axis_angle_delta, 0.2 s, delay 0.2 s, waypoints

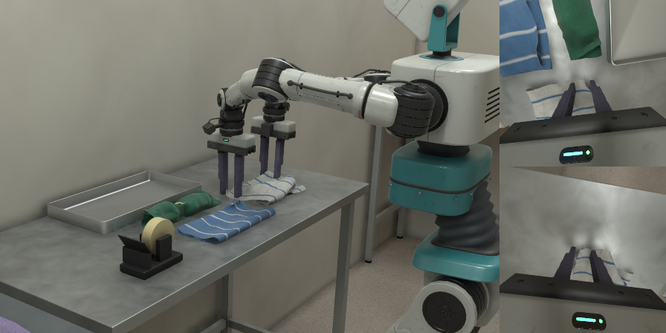R 589 -123 834, 0 3 -100, -100 2 0, 36. L 586 92 835, 0 -3 -100, 100 -2 0, 36. Base. Camera -444 1627 1446, 51 -81 -28, -84 -54 3

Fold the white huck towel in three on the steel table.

right position: -0.2 -0.1 0.0; gripper: 3.4
left position: -0.2 0.0 -0.4; rotation: 0.35 -0.37 -0.86 0.3; gripper: 3.5
base: 0.0 0.0 0.0
